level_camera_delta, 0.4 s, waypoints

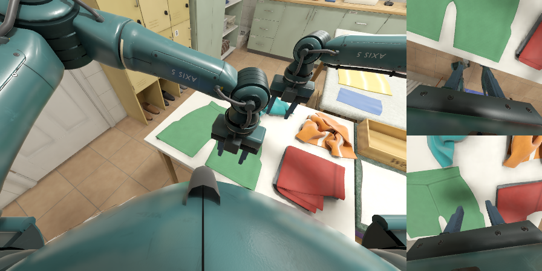R 261 357 385, 0 100 -1, 91 -1 -42, 50. L 78 360 215, 0 100 -1, 90 0 -43, 50. Base. Head 0 52. Camera 1332, 0 78 62, 100 0 0

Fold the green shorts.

R463602587501513501500 L576603484500513500500 B500500500
